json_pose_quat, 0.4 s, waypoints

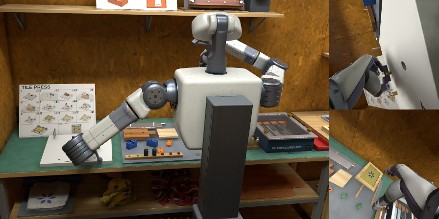R 612 -125 406, 0 0 -100, 100 0 0, 96, tips 15 -12 123, 21 106 124, 4 106 125, -13 107 122, -28 104 102. L 535 512 42, 62 63 -47, -73 68 -4, 8, tips 18 -31 106, 18 -64 108, 7 -44 74, -10 -40 66, -21 -39 59. Base. Camera -1131 400 869, 92 -17 -36, -17 -99 4
{"right": {"position": [0.612, -0.125, 0.406], "rotation": [0.000, -0.707, -0.707, 0.000], "gripper": 0.096, "thumb": [0.015, -0.012, 0.123], "index": [0.021, 0.106, 0.124], "middle": [0.004, 0.106, 0.125], "ring": [-0.013, 0.107, 0.122], "little": [-0.028, 0.104, 0.102]}, "left": {"position": [0.535, 0.512, 0.042], "rotation": [0.478, -0.349, 0.783, 0.190], "gripper": 0.008, "thumb": [0.018, -0.031, 0.106], "index": [0.018, -0.064, 0.108], "middle": [0.007, -0.044, 0.074], "ring": [-0.010, -0.040, 0.066], "little": [-0.021, -0.039, 0.059]}, "base": [0.000, 0.000, 0.000]}

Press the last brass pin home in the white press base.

{"right": {"position": [0.613, -0.125, 0.406]}, "left": {"position": [0.533, 0.512, 0.043], "rotation": [0.386, -0.471, 0.779, 0.151], "gripper": 0.000, "thumb": [0.018, -0.035, 0.106], "index": [0.019, -0.055, 0.108]}}
